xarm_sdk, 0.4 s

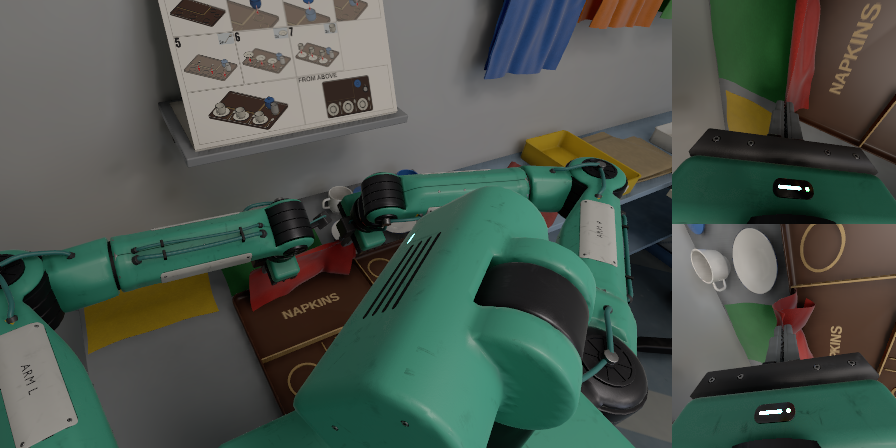R 574 -228 114, 48 0 -88, -88 0 -48, 2. L 569 -45 116, 48 0 -88, -88 0 -48, 2. Base. Camera -21 170 774, 64 -40 -65, -47 -88 8
right.set_servo_cartesian([574.2, -227.8, 114.5, -151.6, 0.0, -89.8])
right.set_gripper_position(14)
left.set_servo_cartesian([568.9, -44.6, 115.6, -151.4, 0.2, -89.8])
left.set_gripper_position(14)
base.move(0.0, 0.0, 0.0)

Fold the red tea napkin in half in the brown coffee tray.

right.set_servo_cartesian([537.3, -226.7, 93.2, -149.2, -0.1, -89.7])
right.set_gripper_position(0)
left.set_servo_cartesian([533.3, -42.7, 94.0, -149.3, 0.2, -89.8])
left.set_gripper_position(0)
base.move(-0.1, 0.1, 0.0)
